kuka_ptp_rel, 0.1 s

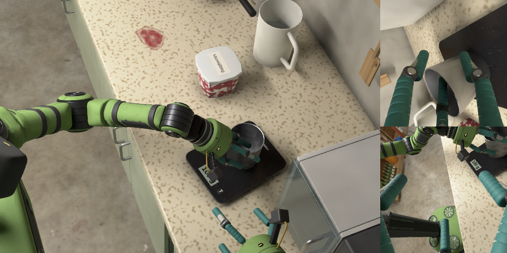R joints 56 39 -28 90 -63 88 -51, 489 -105 258, -9 91 -40, 99 10 0, 102. L joints 45 27 -41 100 33 -70 139, 638 99 97, 70 -29 -65, -71 -19 -68, 50. Torso joints 744. Camera 204 -493 1319, 23 49 -84, 93 -37 4

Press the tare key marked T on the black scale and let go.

R: PTP_REL {A1 0.05, A2 -0.04, A3 -0.03, A4 -0.08, A5 -0.02, A6 0.02, A7 -0.01}
L: PTP_REL {A1 0.41, A2 0.70, A3 0.22, A4 3.63, A5 1.38, A6 -2.57, A7 1.37}
L: GRIP(10.3)
